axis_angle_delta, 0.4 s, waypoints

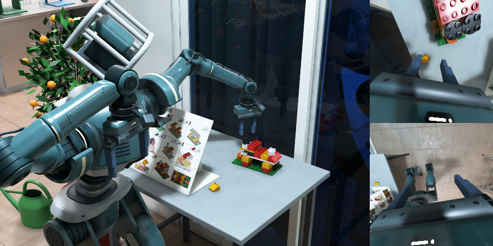R 279 -198 436, 0 0 -100, 1 -100 0, 110. L 138 741 105, 0 -1 -100, -59 -81 0, 47. Base. Camera 963 -962 988, -51 76 -41, 83 55 -3

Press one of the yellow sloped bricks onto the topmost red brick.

right position: 0.0 0.0 0.0
left position: -1.8 2.7 -2.5; rotation: 0.00 0.00 1.00 27.7
base: 0.0 0.0 0.0
